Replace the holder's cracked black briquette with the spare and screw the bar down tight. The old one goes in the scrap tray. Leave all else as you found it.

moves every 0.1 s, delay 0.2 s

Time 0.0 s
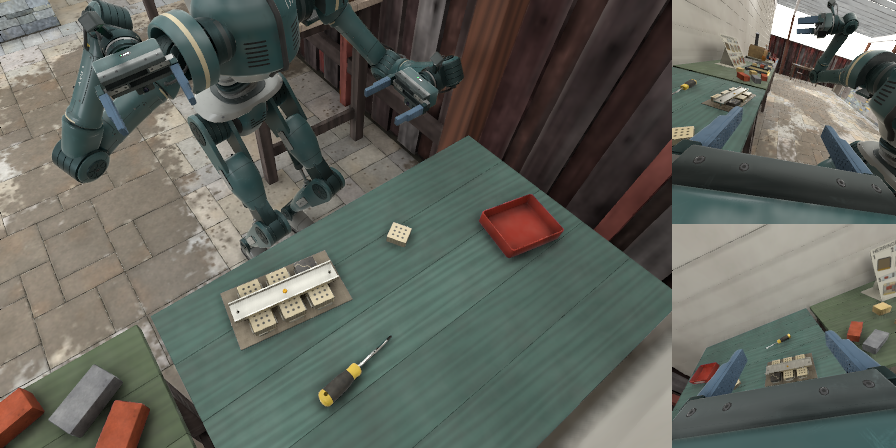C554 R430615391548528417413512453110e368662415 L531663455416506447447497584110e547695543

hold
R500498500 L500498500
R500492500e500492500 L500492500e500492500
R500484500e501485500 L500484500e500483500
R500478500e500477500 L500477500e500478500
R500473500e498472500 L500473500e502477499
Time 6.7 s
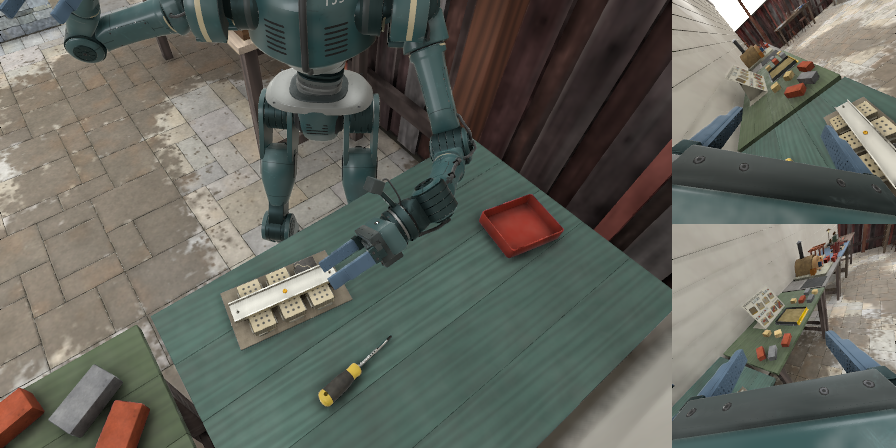C554 R379589424465528411409512539110e360636487 L500652331422527444487581557110e569669425

L534486463464484471500e497500498
L533480468464485468500e497500498
L530475474463485465500e496499498
L526471480463486462500e496499498
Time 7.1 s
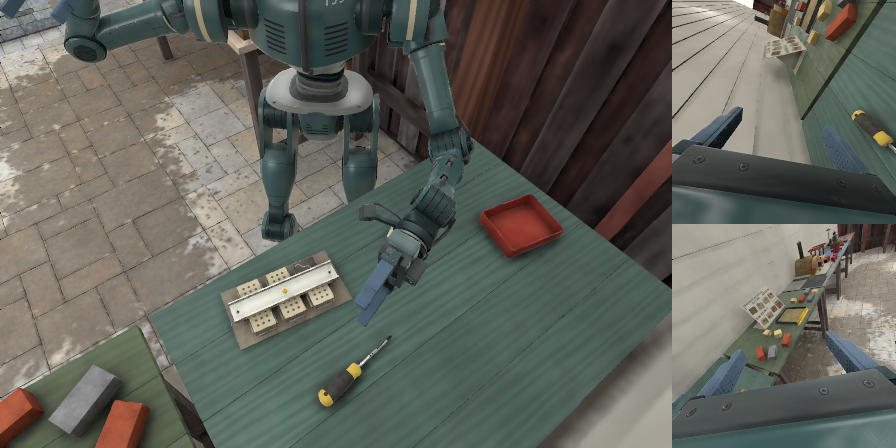C554 R379589424465528411409512539110e360636487 L512649315444517419510599513110e569669424

L521468487463486460500
L514466493463487458500
L505467499463488456500
L497468505463489454500
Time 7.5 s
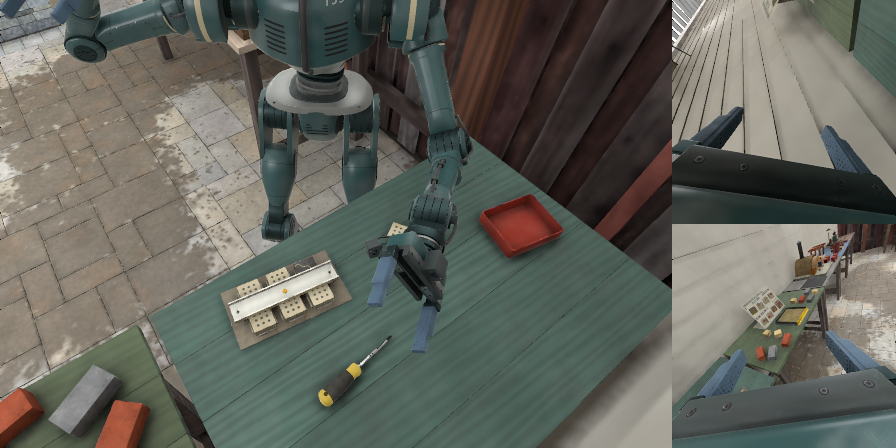C554 R379589424465529411409512539110e360636487 L523635306467488406567566468110e567668423

L489473509466490455500
L483478510468490456500
L477484510470492457500
L473491511471493458500e495496495
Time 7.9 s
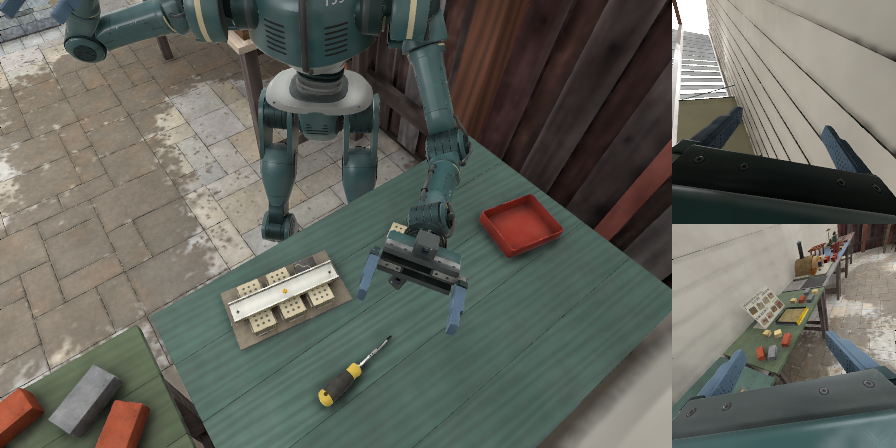C554 R379589424465528411409512539110e360636487 L521622308464461415593490465110e566667422

L472499511473495458500e494498496
L469507511474496458500
L468514510475497458500e497495495
L469522509476499458500e497495495
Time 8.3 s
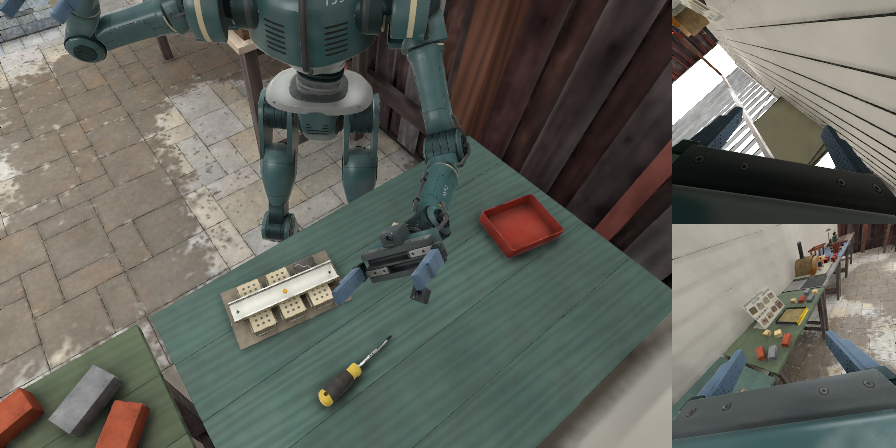C554 R379589424465528411409512539110e360636487 L511619313448455428574433488110e565666420

L472528508478500459500e497495495
L476534506479501459500e498495495
L480538505481503460500e498495495
L486542504483504462500e498496495
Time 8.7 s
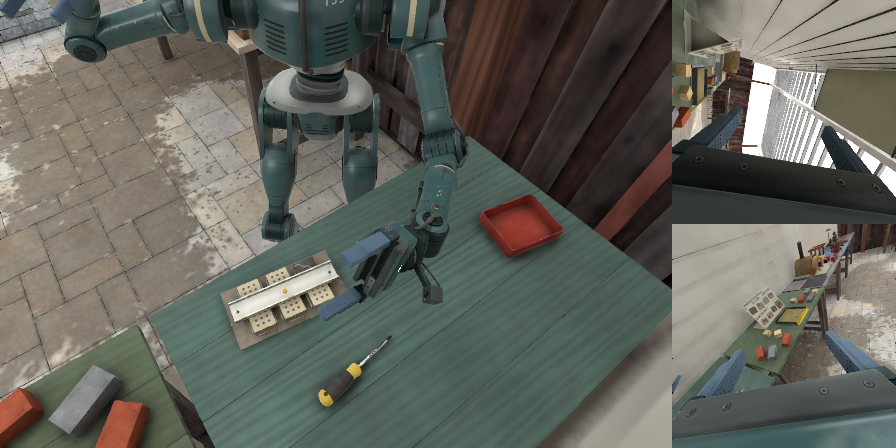C554 R379589424465528411409512539110e360636487 L498628317426470440522405521110e563664418

L491543503484504463500e498495496
L497543502486505464500e498495496
L502543501488505465500e498495496
L506543500490505467500e498496496
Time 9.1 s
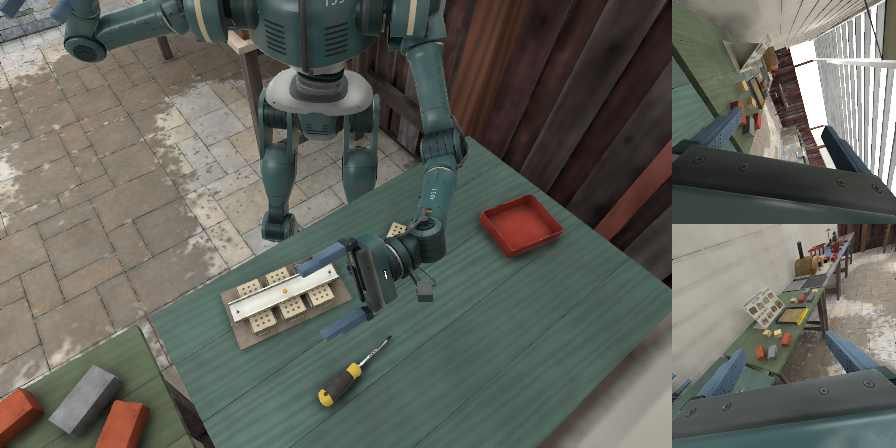C554 R379589424465528411409512539110e360636487 L491647319414505449466420550110e562662416

L510539500492505469500e498496496
L513536499494505471500e498496496
L516532499495505474500e498496496
L517529500496505476500e499497497
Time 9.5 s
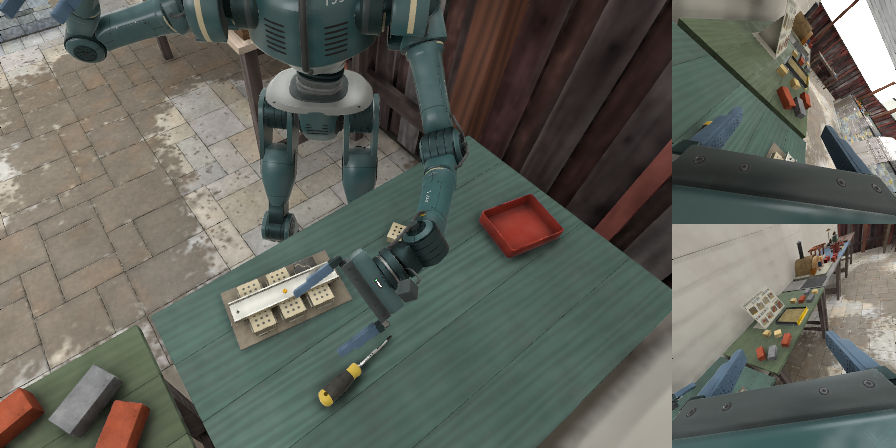C554 R379589424465529411409512539110e360636487 L493663319419534452441449562110e561661415

L518526500497505478500e499497498
L518522499497505480500e499497498
L517518500498504483500e498498498
L516516500499503485500e499498499
